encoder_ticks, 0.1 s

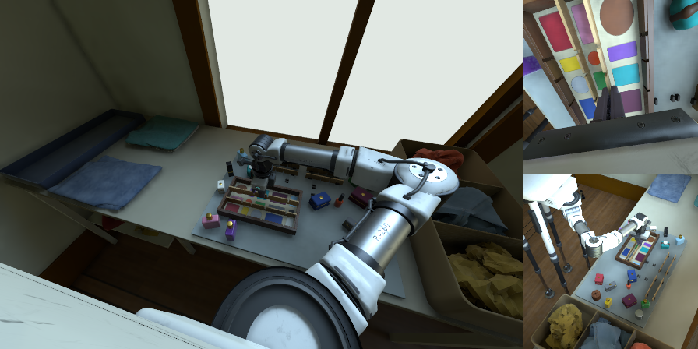R joints 42 98 -97 121 -86 80 -12, 637 122 71, -1 -1 -100, 100 -2 -1, 3. Torso joints 611. Base. Camera 247 21 622, 65 18 -74, 26 -97 0
2528,3163,940,3419,1065,2963,1916,3,611,0,0,2048

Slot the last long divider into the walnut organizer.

2530,3154,931,3418,1056,2954,1914,0,611,0,0,2048
